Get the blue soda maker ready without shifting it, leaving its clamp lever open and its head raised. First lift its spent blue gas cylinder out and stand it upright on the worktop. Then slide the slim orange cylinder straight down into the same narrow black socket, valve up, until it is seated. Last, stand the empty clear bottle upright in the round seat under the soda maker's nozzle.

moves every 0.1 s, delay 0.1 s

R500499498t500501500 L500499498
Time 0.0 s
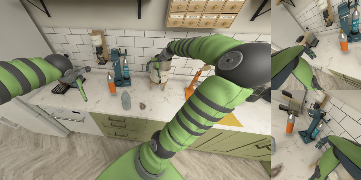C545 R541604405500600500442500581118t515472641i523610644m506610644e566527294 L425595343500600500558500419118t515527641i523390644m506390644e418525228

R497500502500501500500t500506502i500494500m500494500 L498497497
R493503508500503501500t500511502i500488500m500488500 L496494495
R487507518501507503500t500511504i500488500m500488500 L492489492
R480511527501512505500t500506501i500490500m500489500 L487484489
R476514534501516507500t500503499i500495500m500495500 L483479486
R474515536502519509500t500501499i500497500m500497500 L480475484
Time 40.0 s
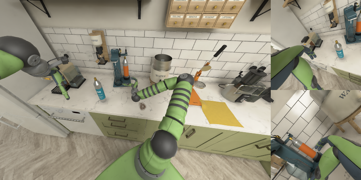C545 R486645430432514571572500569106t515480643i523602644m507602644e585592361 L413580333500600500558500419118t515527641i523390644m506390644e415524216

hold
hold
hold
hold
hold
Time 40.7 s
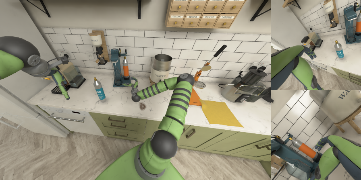C545 R486645430432514571572500569106t515480643i523602644m507602644e585592361 L413580333500600500558500419118t515527641i523390644m506390644e415524216

done
